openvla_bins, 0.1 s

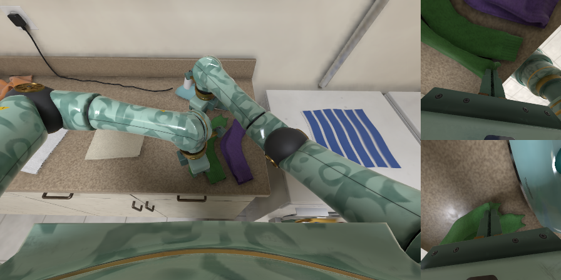R -32 -98 653, -12 45 88, 57 -70 43, 3. L -43 87 538, 0 52 85, 37 79 -49, 3. Base. Head 0 58. Camera 1459, 0 -53 -85

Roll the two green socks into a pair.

134 129 128 128 128 128 0 134 128 129 128 128 128 0 128 128 128 128 128
